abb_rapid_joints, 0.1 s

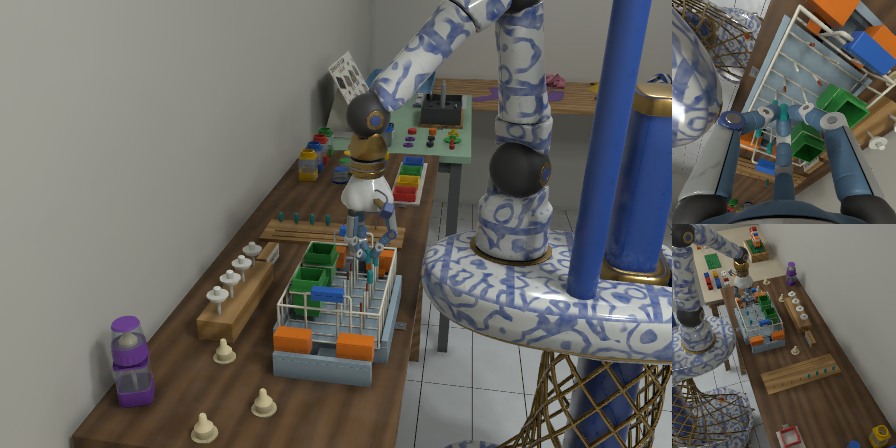R joints -62 5 -29 131 3 46 29, 319 179 174, 0 0 -100, 100 5 0, 5, tips 0 -13 146, 10 7 146, -6 3 145. Torso joints 583. Base. Camera 121 1182 686, 23 -88 -41, -97 -24 -1
MoveAbsJ [-62.2,4.5,-28.7,130.7,3.1,45.6,28.6], vmax, fine, tool0;
g_MoveTo 4.7;
Set_thumb [0.0,-12.6,146.3];
Set_index [9.8,6.7,145.8];
Set_middle [-5.8,3.1,145.4];
Set_torso [583.3];
Set_base [0.0,0.0,0.0];

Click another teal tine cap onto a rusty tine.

MoveAbsJ [-61.3,8.4,-27.7,132.4,6.9,40.2,25.8], vmax, fine, tool0;
g_MoveTo 0.0;
Set_thumb [0.0,-1.6,140.5];
Set_index [-3.7,-4.0,136.3];
Set_middle [3.2,-1.9,140.5];
Set_base [0.0,-0.1,0.0];
